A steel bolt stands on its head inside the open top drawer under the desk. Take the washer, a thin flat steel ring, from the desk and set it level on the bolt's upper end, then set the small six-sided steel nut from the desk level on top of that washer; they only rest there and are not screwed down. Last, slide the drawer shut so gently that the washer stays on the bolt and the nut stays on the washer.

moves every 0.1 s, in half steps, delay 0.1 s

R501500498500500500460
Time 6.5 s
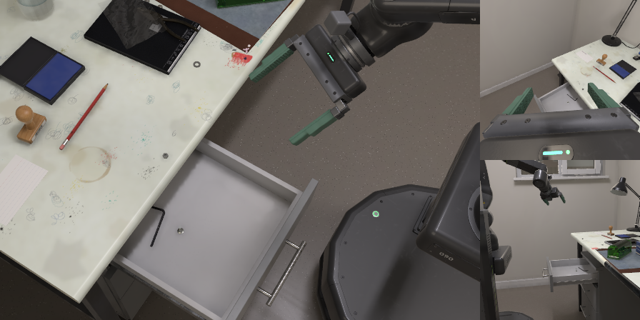C562 R523680368426558464451491587110e633589354

R497508510500502500460
R491522528500506500460
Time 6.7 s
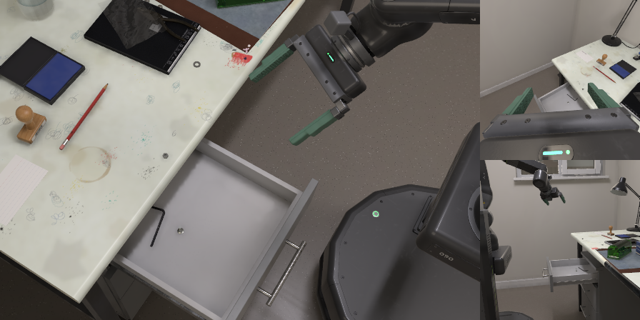C562 R523680368426557464451491587110e633589354

R484538548498512499460
R481552563498518499460
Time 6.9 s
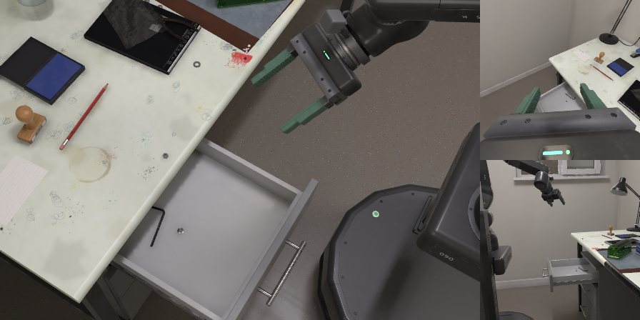C562 R521683372425558467454492588071e630589356

R478562573497522500464
R476566579497524500500
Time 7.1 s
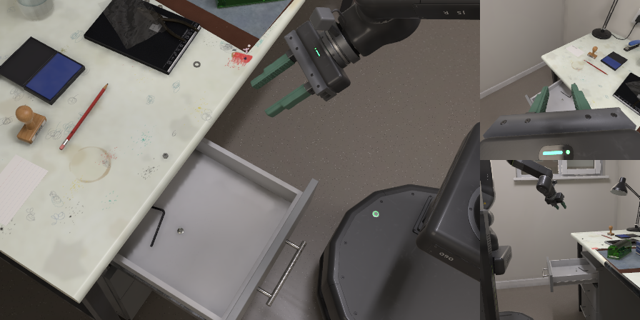C562 R519690380423558472461493592033e624590359

R474570583498528499500
R475570581497528498500
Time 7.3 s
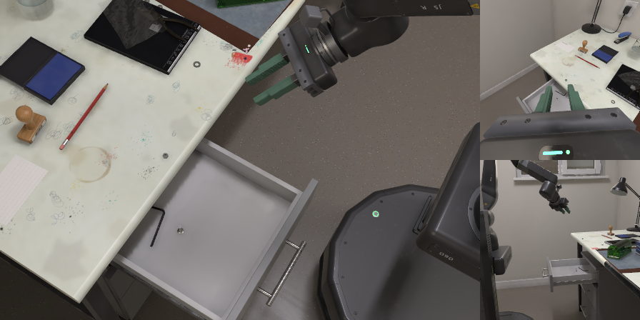C562 R516698389421557478470494595030e616592365

R476568579496528499500
R475568581497530500500
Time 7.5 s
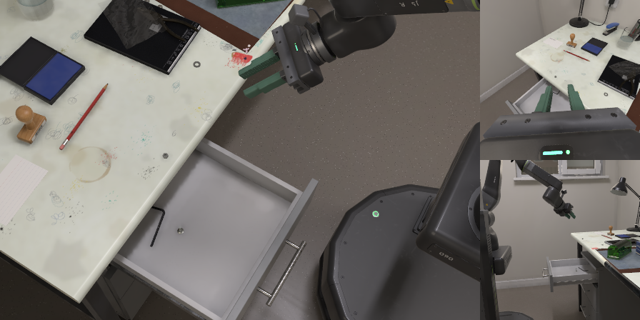C562 R513706398420558486480496598030e609596371

R475568581498530499500
R475568581498528499500
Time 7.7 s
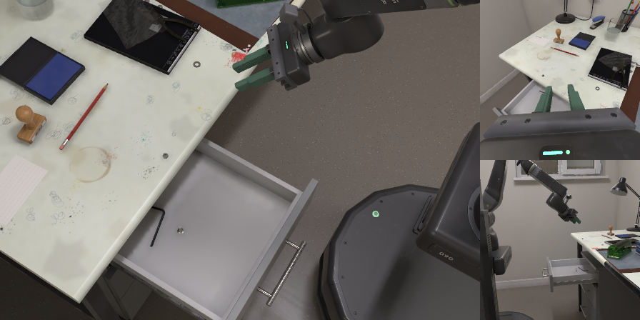C562 R510714408419558495491497600030e602600378

R475568581497526500500
R475568581497526500500
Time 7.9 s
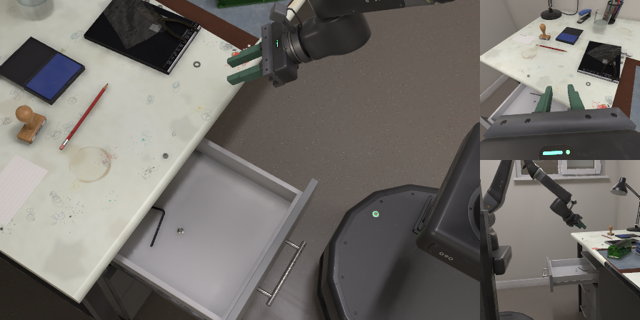C562 R507721417419558502502498600030e596605384

R477564575498522499500
R480556567498518499500
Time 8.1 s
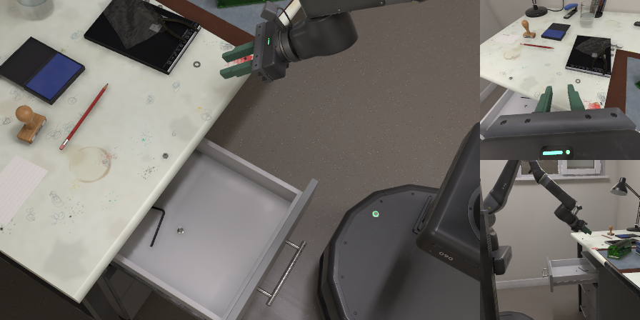C562 R504729426419558509511500599030e590611392

R484542553500512500500
R488530536
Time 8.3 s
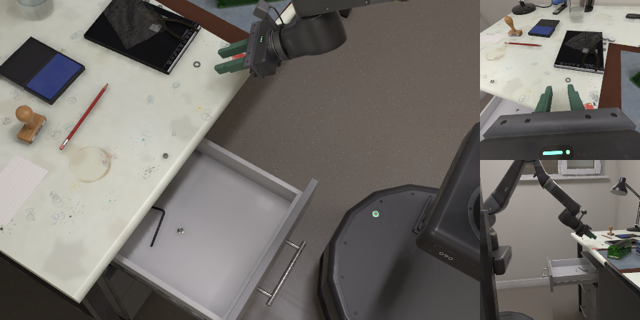C562 R502735434420559514517500599030e586616397

R494516518
R499504504
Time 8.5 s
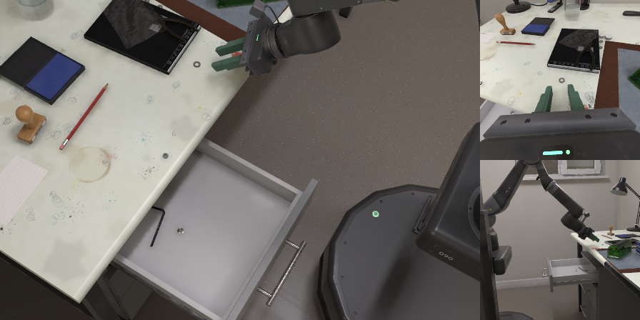C562 R501738437420559514518500598030e584620400

hold
R501498498
hold
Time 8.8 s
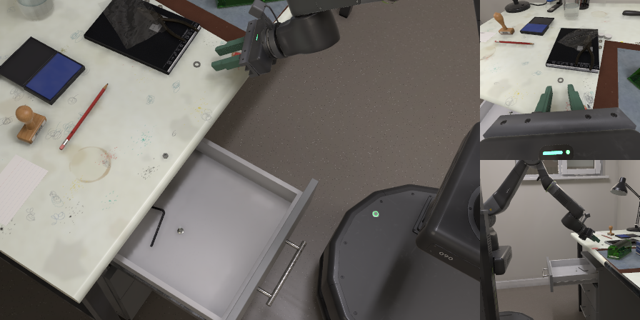C562 R501739437420559515518500598030e583620401

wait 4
R501498496
hold
hold
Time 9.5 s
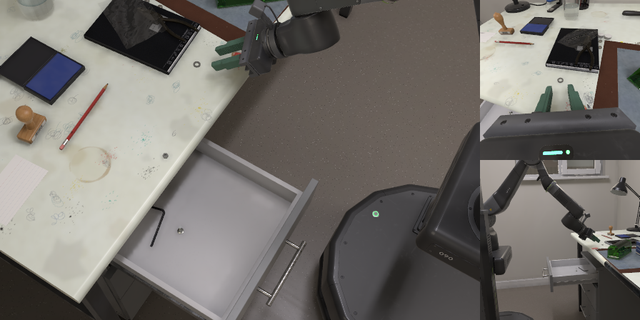C562 R501739437420559515518500598030e583620401

R498498499
R487502501
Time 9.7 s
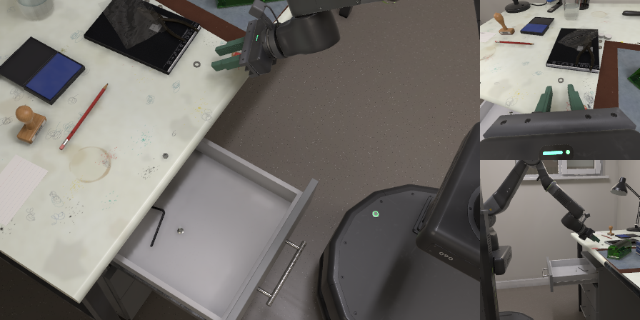C562 R501738437420559515518500598030e583620401

R476506502
R468510504
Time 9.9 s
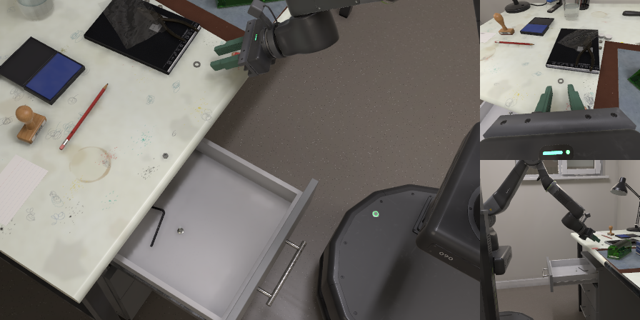C562 R500738437420559515518500598030e583621401

R466510505500502500500
R469510505
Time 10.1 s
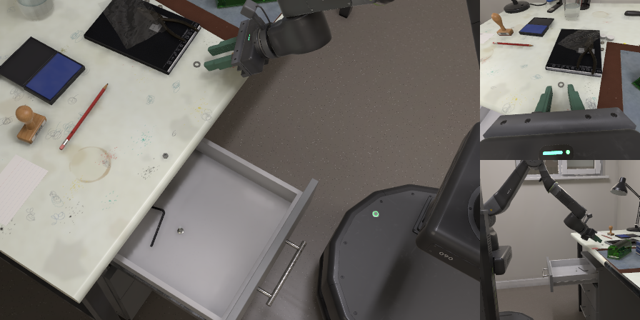C562 R496740438420559514518500598030e580623401

R475508504
R482510501
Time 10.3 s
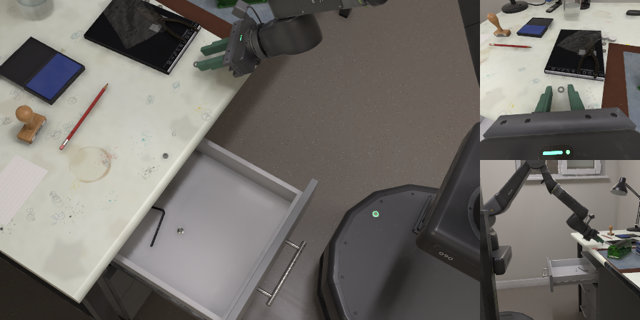C562 R492741439421559515519500598030e578625401

R487510501
R493510500
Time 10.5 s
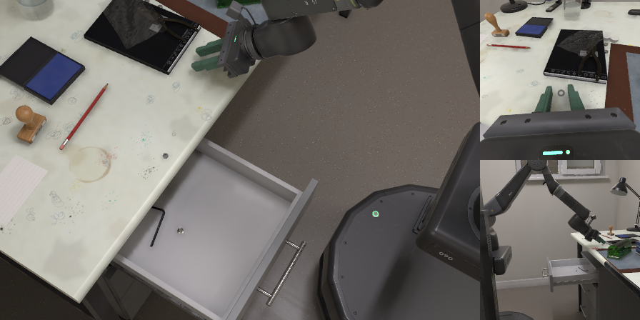C562 R490742439421559515519500598030e576626402

R497508500
R500504500
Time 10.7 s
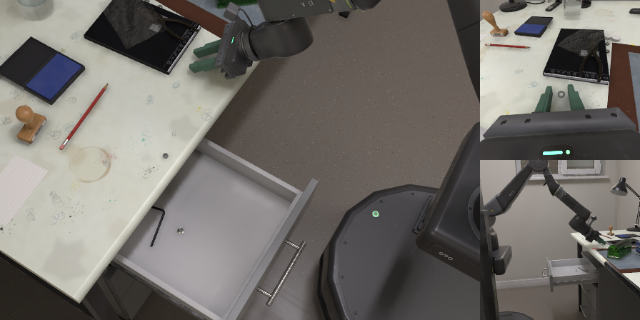C562 R489744439421559515519500598030e575628402

R501500498
hold
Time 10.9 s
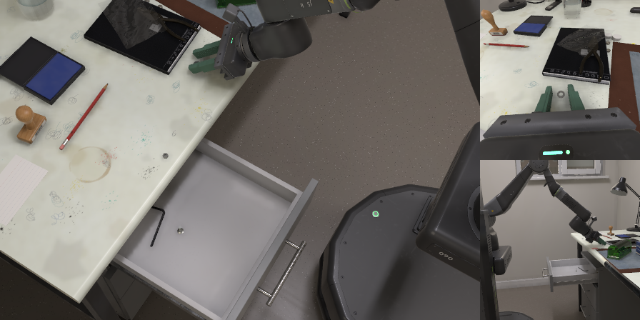C562 R489744440421559515519500598030e575628402

hold
R501500498500500500482
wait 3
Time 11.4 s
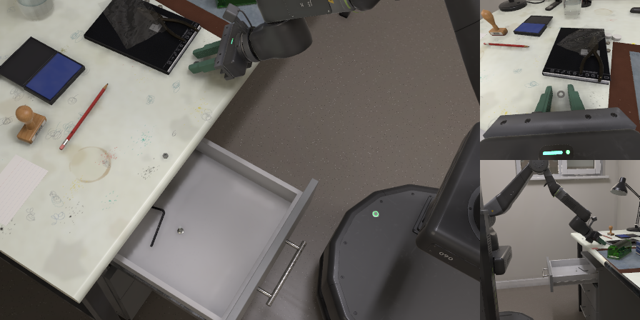C562 R489744440420559515519500598030e575628402

hold
R501500496
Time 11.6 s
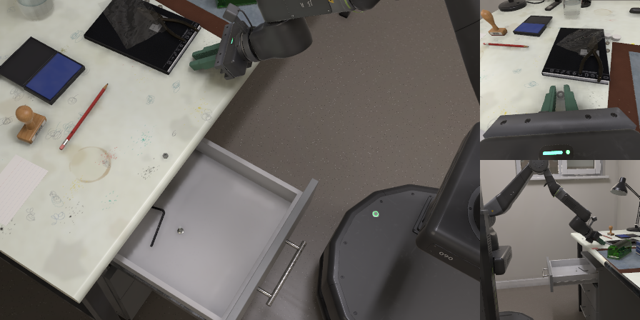C562 R489744440420559515519500598015e575628402

R501498496
R501490498500500500496
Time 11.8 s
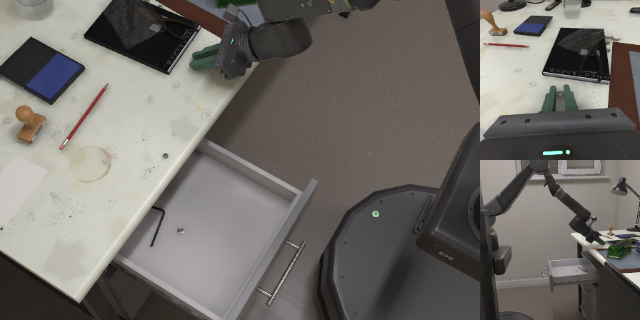C562 R489744440420559515519500598015e575628402

R501480498
R506474495
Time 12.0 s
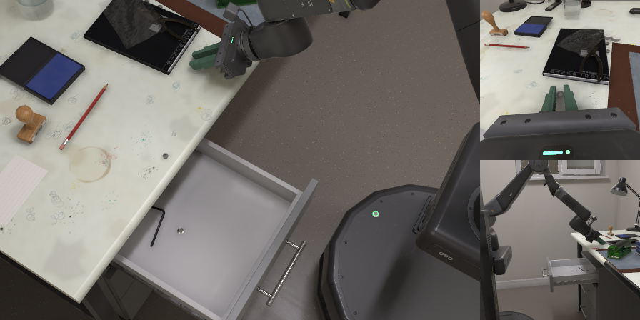C562 R489743440420559515519500598014e575628402

R509472492
R510474493
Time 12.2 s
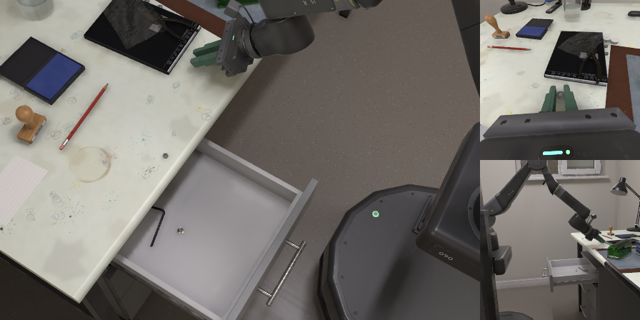C562 R490740439421559515519500598014e577626401

R512482491
R509492494
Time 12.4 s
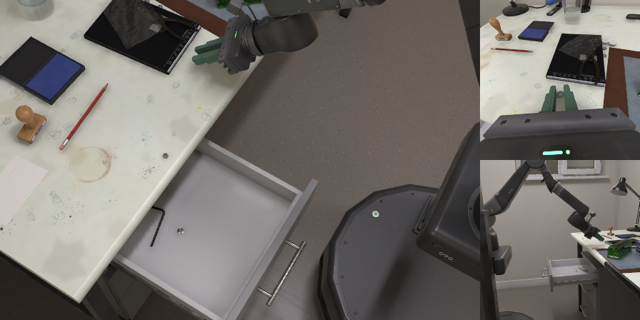C562 R491738438421559515519500598014e578623399

hold
hold
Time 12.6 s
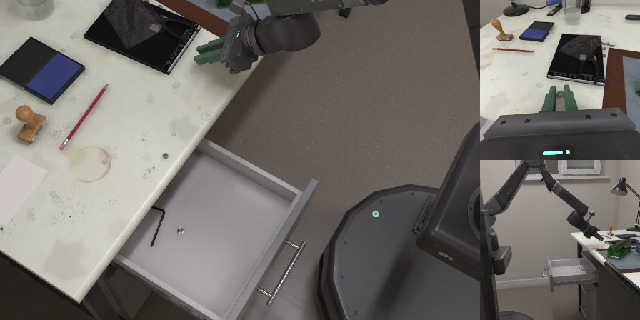C562 R492737438421559515519500598014e579622399

R500498497
R502498494500498500500
R512494477
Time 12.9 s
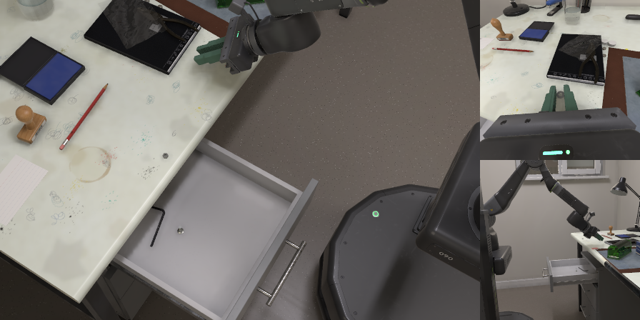C562 R492737438421559515519500598014e579622399

R526492455500496500500
R538492431500492500500
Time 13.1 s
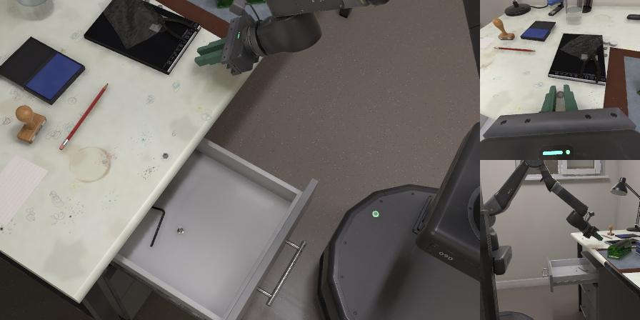C562 R493737436420559514518500598014e580621398

R546494414500488500500
R547504403499486502500
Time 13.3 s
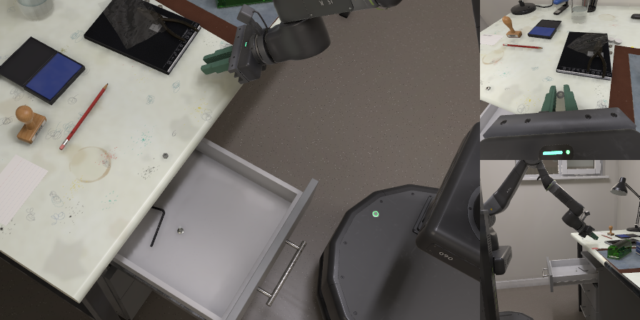C562 R497736429420559512515500599014e582618396

R542518399499486502500
R534536403500484500500
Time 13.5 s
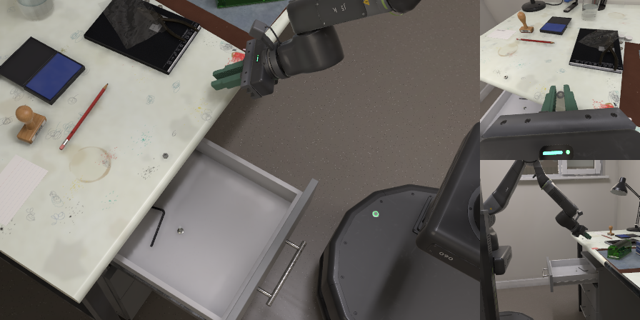C562 R502736418419559508511500599014e584616394

R525556409500484500500
R508578424499484502500
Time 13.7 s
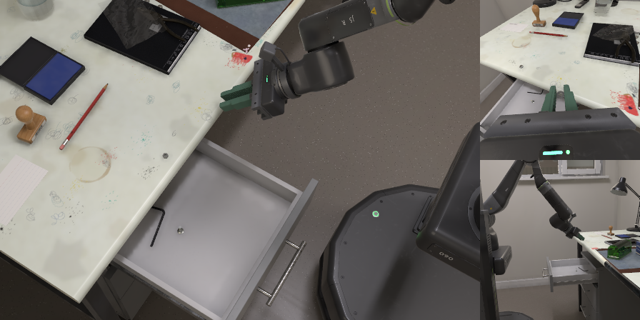C562 R506740408419559504505500600014e582616393

R495590436499484502500
R484594444500484500500
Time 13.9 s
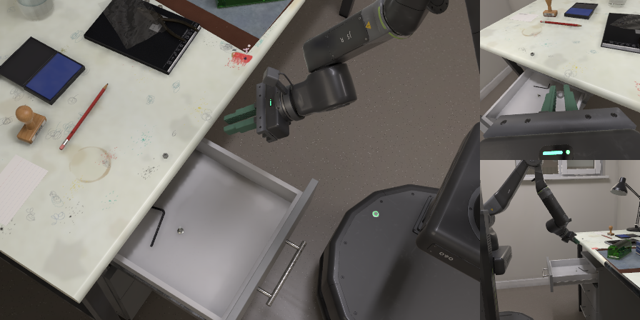C562 R507748399419559499499500600014e576622395

R480594446500484500500
R476592445500484500500
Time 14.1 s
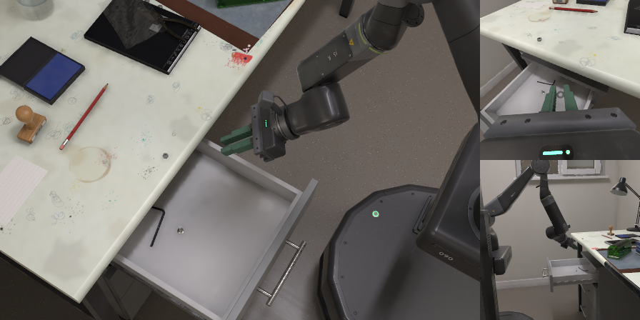C562 R505759393419559494493500600014e569632398

R473590445500486500500
R469590445500486500500
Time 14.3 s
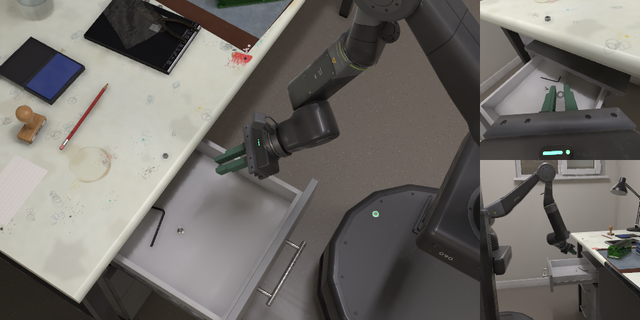C562 R502770387420559489487500599014e561642398

R469588448500488500500
R471580451500490500500
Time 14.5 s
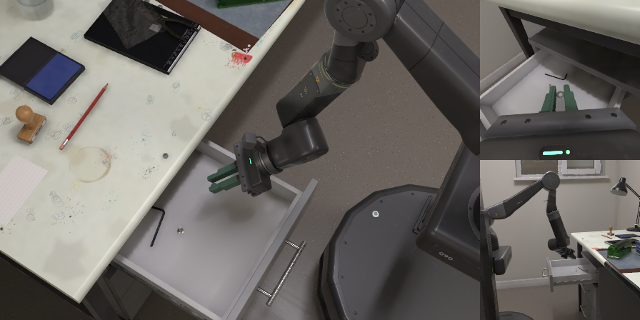C562 R499780381420559485482500598014e554652397

R474568458500492500500
R481550469
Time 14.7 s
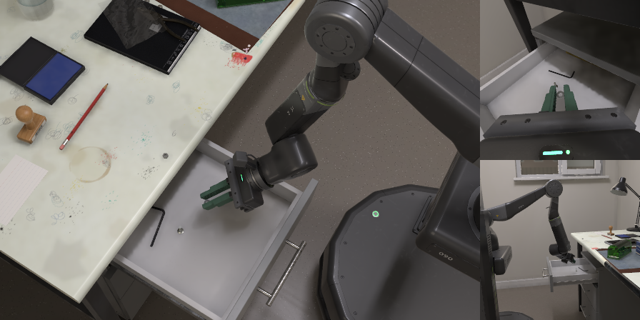C562 R495789376421559482478500597014e549661395

R490532480
R495514489
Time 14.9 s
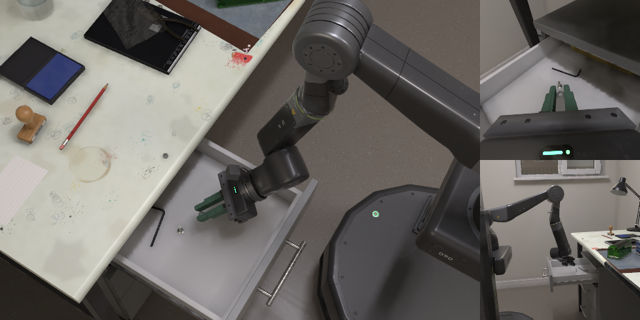C562 R493795372421559481476500597014e546667392

hold
hold
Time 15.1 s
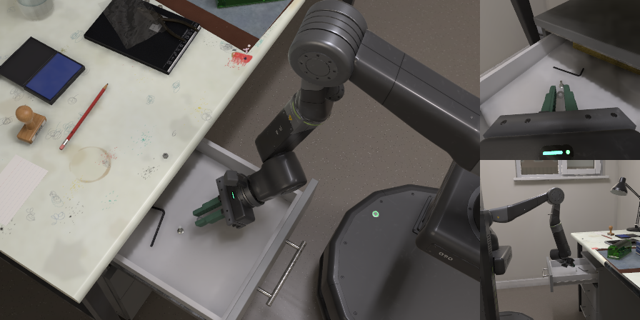C562 R492797371421559481476500597014e545670391

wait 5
R502500501
hold
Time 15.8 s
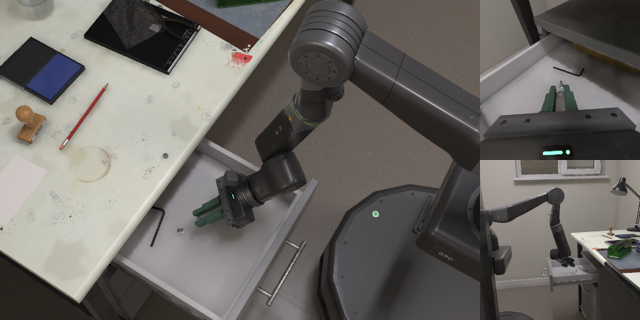C562 R492797371421559481476500597014e545669391

hold
hold
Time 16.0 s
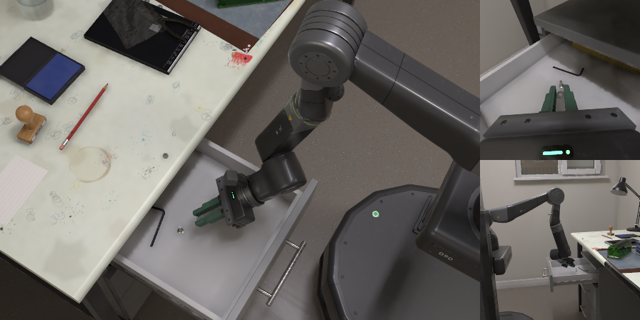C562 R492798371421559481476500597014e545670392

R487500498
R474504495
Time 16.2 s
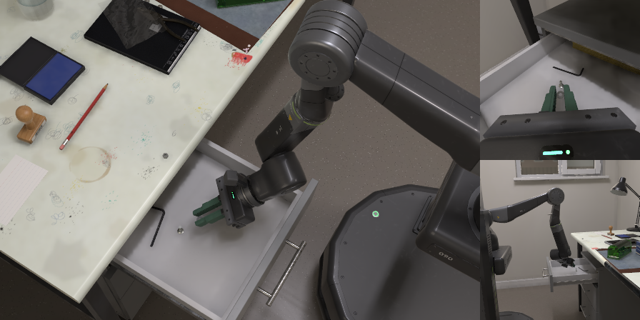C562 R492798371421559481476500597014e545670392

R466506492
R466504492
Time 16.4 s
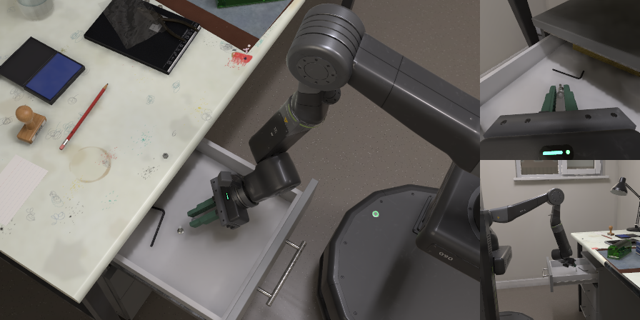C562 R488798370421559480476500597014e544670390

R469504495500502500500
R475506494
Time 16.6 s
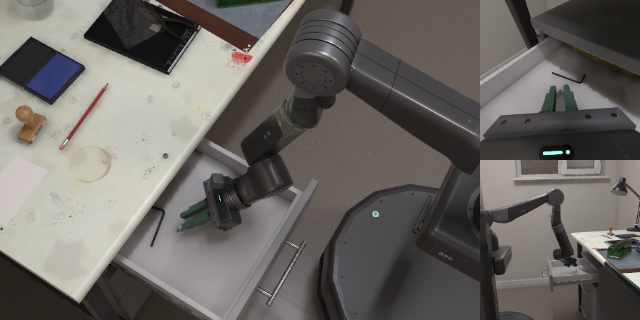C562 R484799370421559481476500597014e543671388

R484508495
R491508498
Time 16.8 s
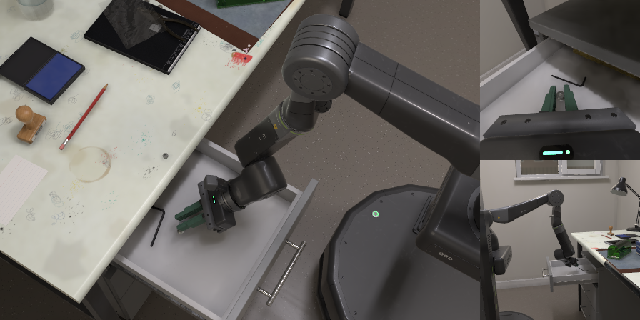C562 R481800369421559481477500597014e542672387

R498510499
R501510498
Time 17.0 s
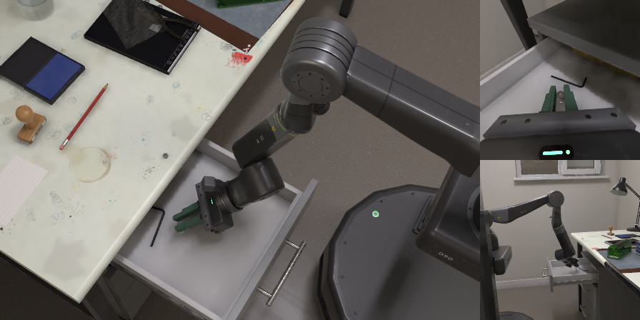C562 R481801369421559481477500597014e542673386

hold
hold
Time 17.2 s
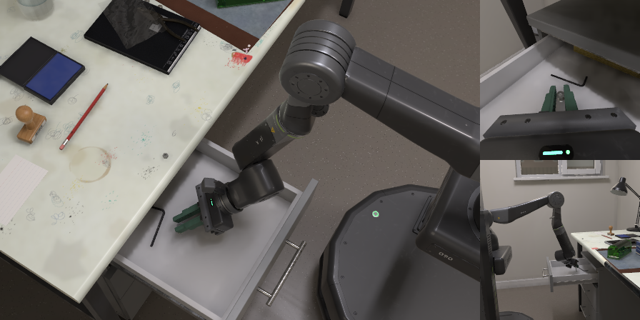C562 R481802369421559481477500597014e541675386

hold
R502502501
R502504501
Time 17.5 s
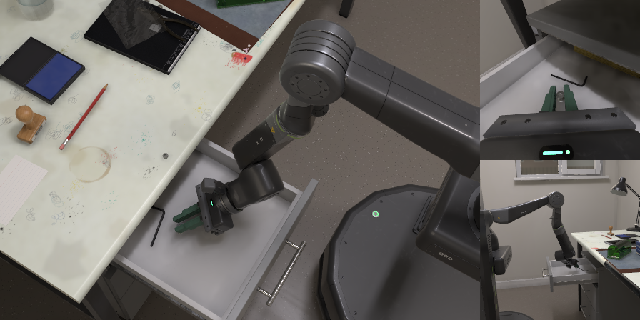C562 R481802369421559481477500597014e541675386

hold
R501500498500500500510
